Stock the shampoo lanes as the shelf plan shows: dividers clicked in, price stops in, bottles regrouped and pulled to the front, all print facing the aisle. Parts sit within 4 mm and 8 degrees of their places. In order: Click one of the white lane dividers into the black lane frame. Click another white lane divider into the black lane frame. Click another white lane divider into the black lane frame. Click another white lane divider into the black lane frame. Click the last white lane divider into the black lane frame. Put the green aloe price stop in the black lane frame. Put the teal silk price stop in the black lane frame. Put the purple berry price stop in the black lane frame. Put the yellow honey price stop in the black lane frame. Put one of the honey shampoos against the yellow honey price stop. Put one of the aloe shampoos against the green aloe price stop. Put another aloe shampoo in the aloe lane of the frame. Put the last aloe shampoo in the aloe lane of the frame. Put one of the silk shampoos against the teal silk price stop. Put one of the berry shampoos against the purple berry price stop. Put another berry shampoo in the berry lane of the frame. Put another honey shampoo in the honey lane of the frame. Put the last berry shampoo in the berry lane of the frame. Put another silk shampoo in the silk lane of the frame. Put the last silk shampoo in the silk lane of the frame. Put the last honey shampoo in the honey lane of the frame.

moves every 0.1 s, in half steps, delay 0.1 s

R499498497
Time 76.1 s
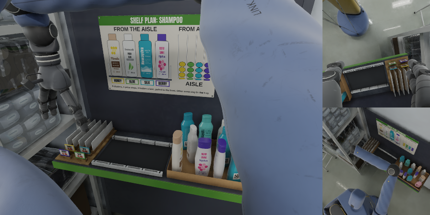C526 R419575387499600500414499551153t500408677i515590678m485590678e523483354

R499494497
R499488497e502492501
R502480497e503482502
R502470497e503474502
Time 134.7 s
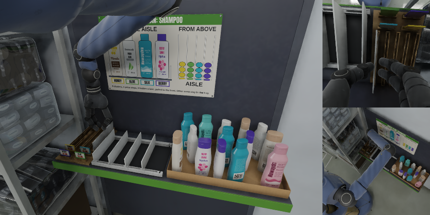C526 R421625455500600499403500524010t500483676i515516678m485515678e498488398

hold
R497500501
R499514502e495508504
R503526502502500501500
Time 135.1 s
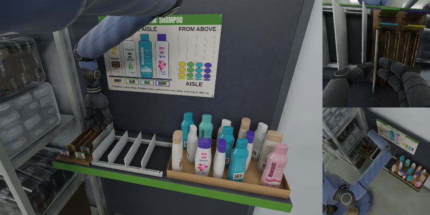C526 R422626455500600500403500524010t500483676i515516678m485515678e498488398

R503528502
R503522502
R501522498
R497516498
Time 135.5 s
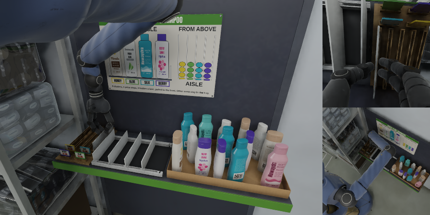C526 R423632456500600500403499524010t500483676i515516678m485515678e498491398

R497510498
hold
hold
hold
hold
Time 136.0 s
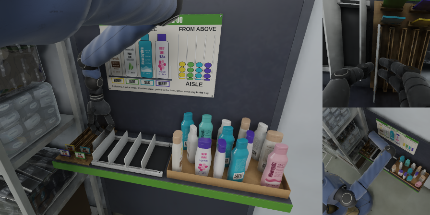C526 R423634456500600501403499524010t500483676i515516678m485515678e498493398

hold
hold
R498498496
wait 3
Rt500505500i500496500m500495500
hold
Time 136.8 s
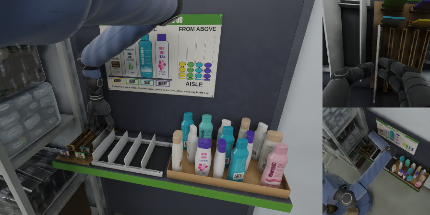C526 R423634455500600501403499524010t500483676i515516678m485515678e498493398

Rt500505500
Rt500505500i500496500m500499500
Rt500499500i500496500
Rt500505497i500497498m500495498
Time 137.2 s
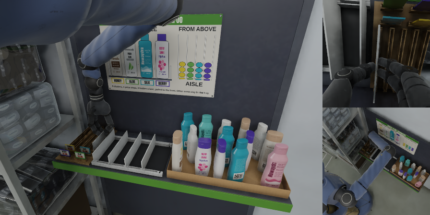C526 R423634455500600501403499524002t500488677i515512678m485512678e498493398

Rt500516492i500489495m500486495
Rt500526486i500482491m500479490
Rt500527485i500479490m500478489
Rm500478489
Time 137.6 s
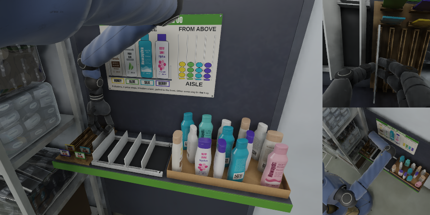C526 R423634455499600501403499524000t500490676i515511677m485511678e498493398

hold
hold
R498474499
R498448499
R499426497
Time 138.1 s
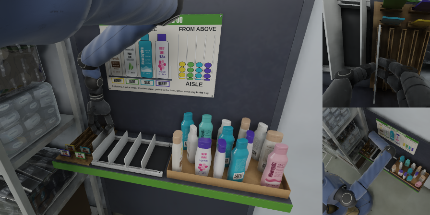C526 R423632455499600501403499524000t500490676i515511677m485511678e498492398

R504418493e515446495
R532434483e535452486
R563458471
R592484456
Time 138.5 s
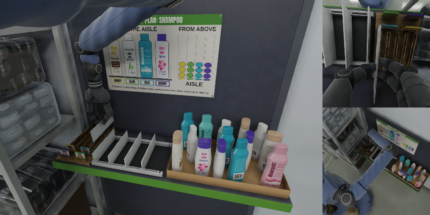C526 R426617454500600501403499524000t500491675i515511677m485511678e504481395

R607492449499500502500
R613500444e603490445
R612498445499500502500e596488442
R609496448e593492438
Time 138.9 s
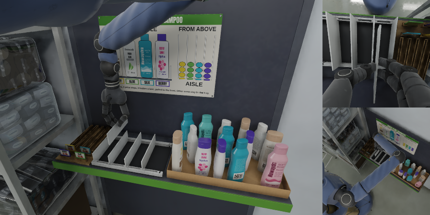C526 R449615444499600501403498524000t500491675i515511677m485511678e526478385

R611496444e595498432
R611498444499500502500e591498427
R611498447e586494424
R611498447e580494422
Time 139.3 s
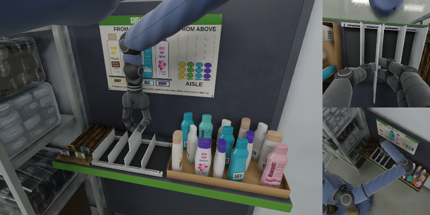C526 R473615432498600501403497524000t500491675i515511677m485511678e547476369

R606500448e575500422
R583518458499500502500e554514440
R556540471
R526554485
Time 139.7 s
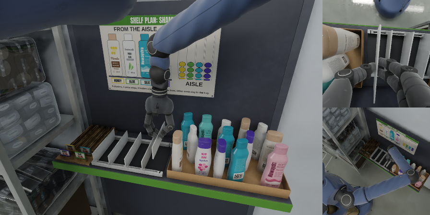C526 R496617421496600501403496524000t500491675i515511677m485511678e563475353

R505552496e504546500
R497532501e501536503
Re500520500
R498496496
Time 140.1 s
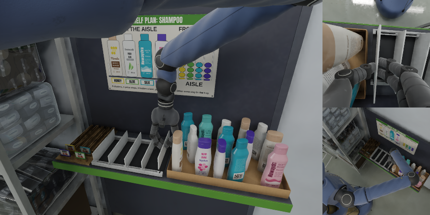C526 R500628420496600501403496524000t500491675i515511677m485511678e565483352

hold
hold
Rt500525486i500478489m500477489
hold
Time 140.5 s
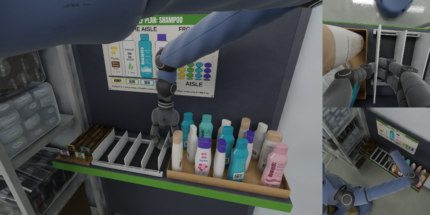C526 R500628420496600501403496524000t500491675i515511677m485511678e565483351

R496498500
hold
hold
R498496499
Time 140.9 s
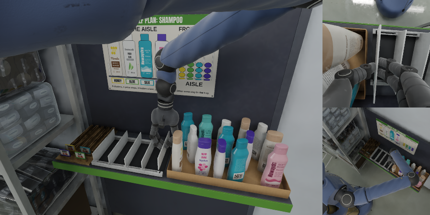C526 R500628420496600501403496524000t500491675i515511677m485510678e565484352

hold
R498500499501498498500
R501506498e497500505
R501508498
R500510500
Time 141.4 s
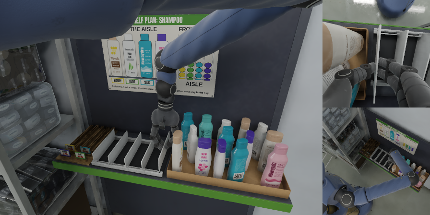C526 R500629420497600501403497523000t500491675i515511677m485510678e565483352

R499512497
R498508499
R498508499
R497510498
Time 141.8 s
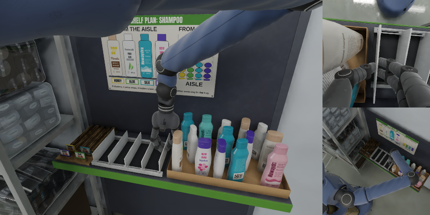C526 R500632420497600501403497523000t500491675i515511677m485510678e564485353

R498514499
R499520502
R501520503
Rt500526485i500479490m500478489
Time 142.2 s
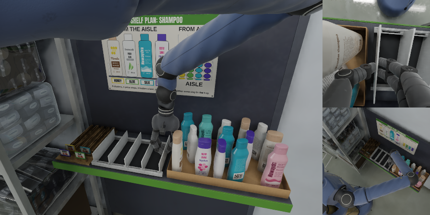C526 R500635420497600502403497523000t500491675i515511677m485510678e564487353

hold
hold
Rt500513494i500489496m500489496
Rt500499500i500499500m500499500
R497502501t500499500i500501500m500501500
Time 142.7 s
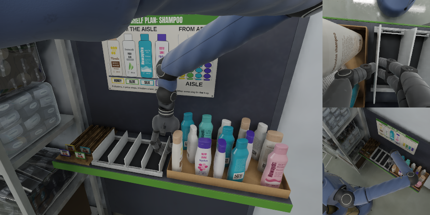C526 R501635420497600501403497523000t500490675i515511677m485511678e564488353

Rt500498500i500503500m500503500
Rt500497500i500504500m500504500
hold
hold
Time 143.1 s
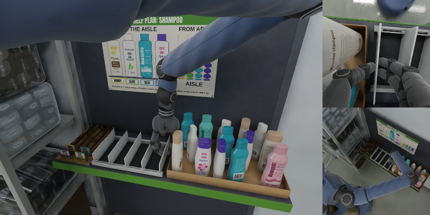C526 R501636420497600501403497523005t500487676i515514677m485514678e564488353

Rt500497500m500502500
Rt500497501
R498496499t500497501i500501500
R498496499
R498494499
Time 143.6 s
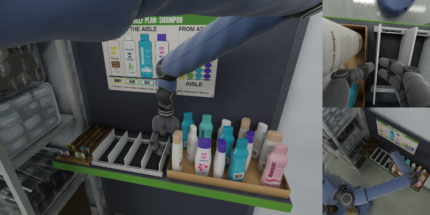C526 R501636420497600501403497523010t500483676i515516678m485516678e564488353

R497482498500498500500t500499500
R497462498
R478454498500490500500e494474506
R444460498500476500500e476476527
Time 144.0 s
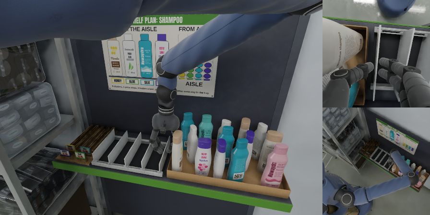C526 R501632420497600501403497522012t500482676i515516678m485516678e565486352

R413474499499460497500e457486549
R391488500499450497500e441492564
R380498500498444499500e428492573
R378498499500442500500e422496571
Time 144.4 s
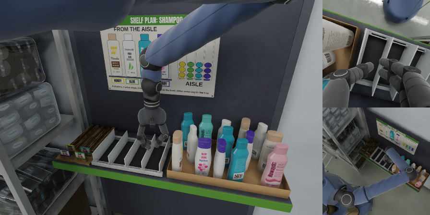C526 R484627420497600501400497495012t500482676i515516678m485516678e556481362

R378496499501442498500e415496572
R379498497501444498500e412500568
R378496499500444500500e410496564
R377498496500442500500e405500561
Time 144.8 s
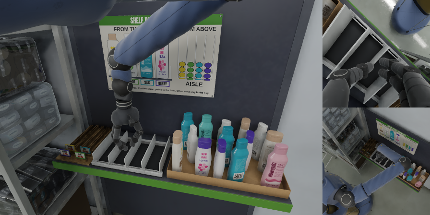C526 R457627420499600500412499453012t500482676i515516678m485516678e537479378

R378496499501442498500e400498558
R378500499501444498500e395498554
R378500499500444500500e394496549
R381500498500444500500e392498543
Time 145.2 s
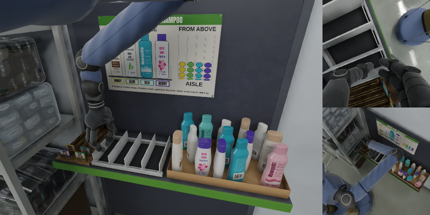C526 R431627420500600500440500420012t500482676i515516678m485516678e514478391

R398506497500452500500e403504534
R423510499502464501500
R453508499502478501500
R479502499
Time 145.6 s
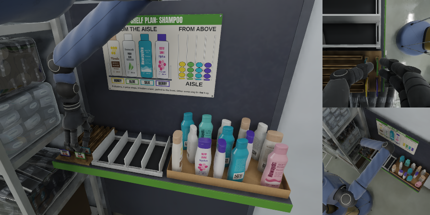C526 R409629420500600500472500404012t500482676i515516678m485516678e493478399

hold
hold
hold
R494518498
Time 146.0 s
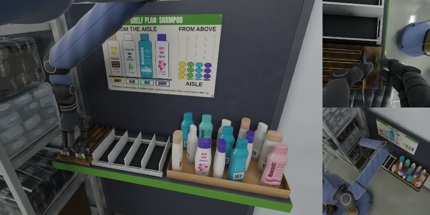C526 R406629420500600500476500403012t500482676i515516678m485516678e491478400

R493536500
R494536498
R496524500502500501500
R497514498
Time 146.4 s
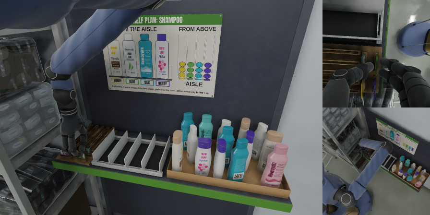C526 R406635420500600500475500403012t500482676i515516678m485516678e489483400

R499504497
hold
hold
Rt500504500i500497500m500496500
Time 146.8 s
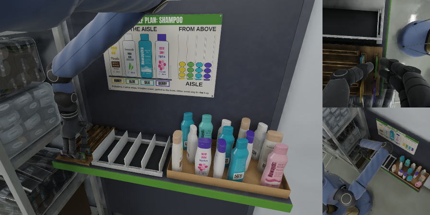C526 R406637420500600500475500403012t500482676i515516678m485516678e490485400

Ri500496500m500495500
Rt500505500
Rt500505500i500496500m500495500
Rt500504500i500496500m500495500
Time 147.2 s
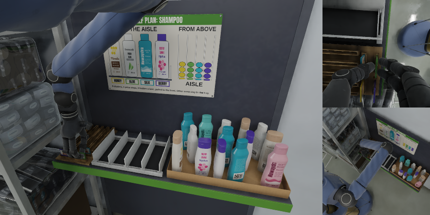C526 R406637420500600500475500403005t500486676i515513678m485512678e490485400

Rt500499500i500496500m500498500
Rt500505498i500497499m500496498
Rt500517492i500489495m500488494
Rt500527485i500483491m500481490
